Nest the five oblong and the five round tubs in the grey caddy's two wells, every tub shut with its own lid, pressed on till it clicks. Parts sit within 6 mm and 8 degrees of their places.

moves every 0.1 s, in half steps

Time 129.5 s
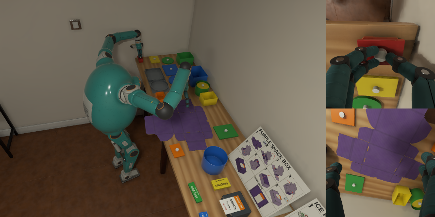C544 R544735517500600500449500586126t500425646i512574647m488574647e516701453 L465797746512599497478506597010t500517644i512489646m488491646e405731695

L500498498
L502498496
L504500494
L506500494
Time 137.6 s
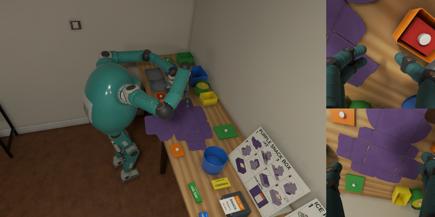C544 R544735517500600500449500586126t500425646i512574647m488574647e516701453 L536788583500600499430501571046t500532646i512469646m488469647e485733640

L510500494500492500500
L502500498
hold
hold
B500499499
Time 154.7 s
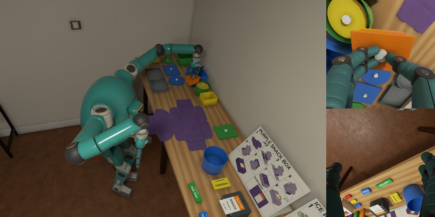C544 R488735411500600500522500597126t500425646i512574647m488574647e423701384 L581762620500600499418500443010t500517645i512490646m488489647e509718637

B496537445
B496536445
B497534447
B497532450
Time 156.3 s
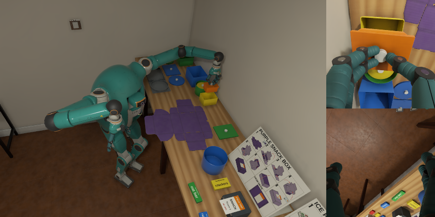C544 R456735431500600500554500584126t500425646i512574647m488574647e386701428 L615762597500600499403500474010t500517645i512490646m488489647e552718637

L500504500
L500526492500498500500
L500554484502496498500
L500580486
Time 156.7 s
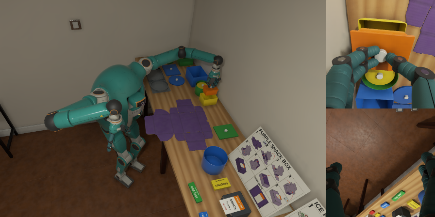C544 R456735431500600500554500584126t500425646i512574647m488574647e386701428 L615770595501600500404501472010t500517645i512490646m488489647e553720637

L500592492
L500588496500500498500
L500572498
L500552500500500498500
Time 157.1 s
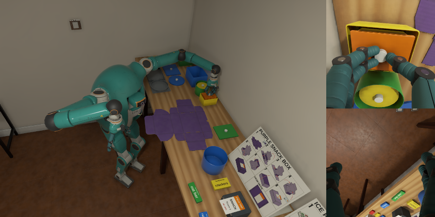C544 R456735431500600500554500584126t500425646i512574647m488574647e386701428 L615788594502600500404502472010t500517645i512490646m488489647e553727637

L500536500
L498520500
L498510500
hold
L500502500
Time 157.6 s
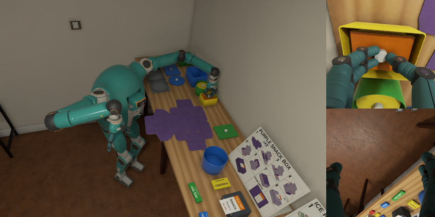C544 R456735431500600500554500584126t500425646i512574647m488574647e386701428 L615792594502600500404502472010t500517645i512490646m488489647e553729638

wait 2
Lt500488495i500510496m500511495
L500498500t500501500i500501500m500501500
L500496500t500502500i500499500m500499500
L500488500t500502500i500497500m500497500
L500468504500498500500t500502500i500496500m500496500
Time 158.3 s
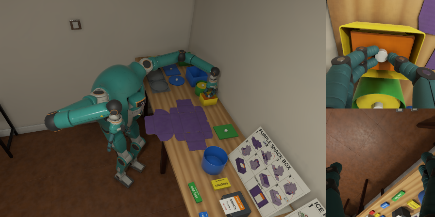C544 R456735431500600500554500584126t500425646i512574647m488574647e386701428 L615791594502600500404502472015t500520645i512489647m488487647e553728638

L502450510498494500500t500507500i500488500m500488500
L504452526498482502500t500515500i500482500m500482500
L507458542498470502500t500511500
L507464550498466502500t500505500i500490500
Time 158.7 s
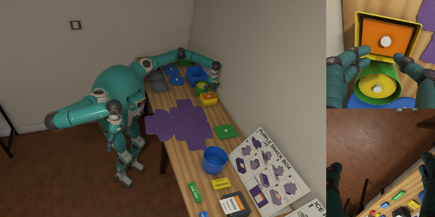C544 R456735431500600500554500584126t500425646i512574647m488574647e386701428 L616781599501600499409500460042t500532645i512473647m488472647e551724640

L505468550498466502500
L505476540500472502500
L504484526500480500500e494484506
L502492512
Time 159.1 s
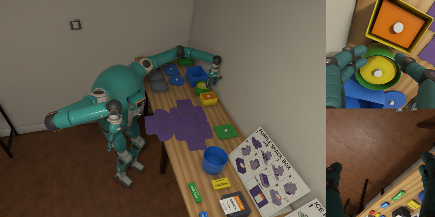C544 R456735431500600500554500584126t500425646i512574647m488574647e386701428 L617776607500600498418499443046t500532645i512469647m488469647e549721642

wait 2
L500500500
hold
B500501505
B499503515
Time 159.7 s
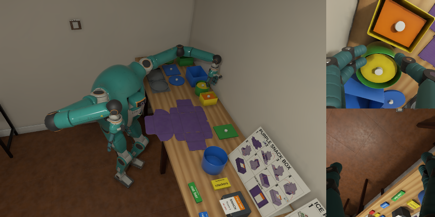C544 R457735431500600500554500584126t500425646i512574647m488574647e386701428 L617775609500600498420499440046t500532645i512469647m488469647e549720643

B498506527
B497508537
B496509547
B496510555
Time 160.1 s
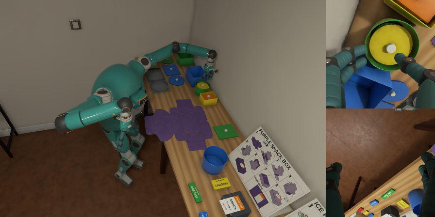C544 R471735437500600500544500590126t500425646i512574647m488574647e401701426 L610775631501600498427499432046t500532645i512469647m488469647e539720657

B495512562
B494513568
B494514574
B494515577
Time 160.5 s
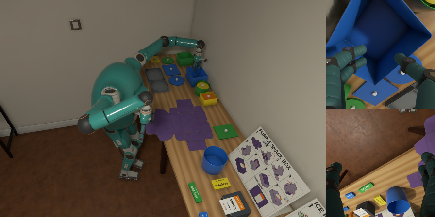C544 R494735451500600500525500597126t500425646i512574647m488574647e428701426 L591775670501600498442499418046t500532645i512469647m488469647e516720680

B494515578
B494515577
B494515575
B494514572
